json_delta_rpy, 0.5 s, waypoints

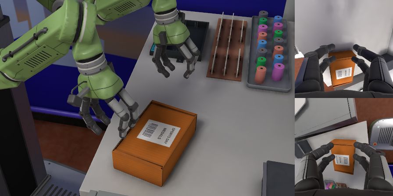R 442 -132 176, 26 -1 -97, -96 5 -26, 50, tips 18 -33 146, 18 33 147, -18 33 147, -18 -33 147. L 477 174 140, 26 -1 -97, 96 -4 26, 44, tips 18 30 147, 18 -30 147, -18 -29 147, -18 30 146. Base. Camera 795 -706 805, -33 70 -63, 91 42 -1

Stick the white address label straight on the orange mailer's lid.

{"done": true}
